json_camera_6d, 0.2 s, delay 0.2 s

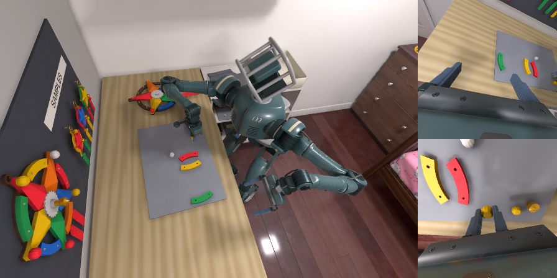R -85 -12 1235, -4 59 81, -51 -71 49, 24. L 174 240 908, -79 44 42, -23 -86 46, 110. Base. Camera 1077, 5 -59 -81
{"right": {"position": [-0.085, -0.012, 1.235], "rotation": [-0.862, 0.391, -0.323, -0.506, -0.709, 0.492], "gripper": 0.024}, "left": {"position": [0.174, 0.240, 0.908], "rotation": [-0.565, -0.268, -0.780, -0.228, -0.858, 0.460], "gripper": 0.110}, "base": [0.000, 0.000, 0.000]}

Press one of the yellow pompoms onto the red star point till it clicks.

{"right": {"position": [-0.166, -0.070, 1.273], "rotation": [-0.858, 0.397, -0.327, -0.513, -0.705, 0.489], "gripper": 0.000}, "left": {"position": [0.174, 0.240, 0.908], "rotation": [-0.566, -0.267, -0.780, -0.229, -0.858, 0.460], "gripper": 0.110}, "base": [0.000, 0.000, 0.000]}
